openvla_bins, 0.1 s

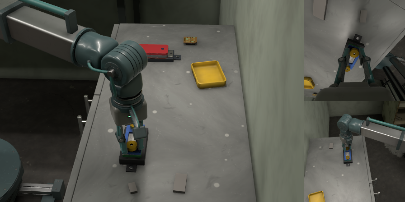R -47 99 991, 3 77 64, -94 23 -23, 25. Base. Camera 1566, -3 -76 -64

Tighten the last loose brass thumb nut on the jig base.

128 128 128 129 161 155 44 128 128 128
